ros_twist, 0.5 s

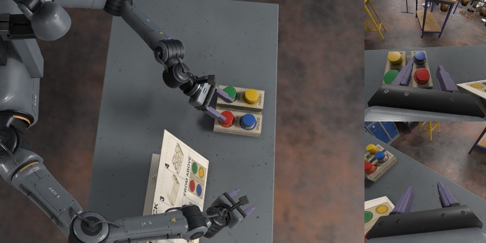R 710 -359 116, 56 44 -71, 62 -79 0, 60. L 673 -50 123, 76 -35 -55, -42 -91 0, 60. Base. Camera 460 -774 1965, 4 35 -94, 100 -4 2

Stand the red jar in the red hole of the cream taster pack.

right_twist: {linear: {x: 0.000, y: 0.000, z: 0.000}, angular: {x: 0.00, y: 0.00, z: 0.00}}
right_gripper: {position: 0.060}
left_twist: {linear: {x: -0.057, y: 0.026, z: 0.105}, angular: {x: 0.00, y: 0.00, z: 0.00}}
left_gripper: {position: 0.094}
cmd_vel: {linear: {x: 0.000, y: 0.000}, angular: {z: 0.000}}
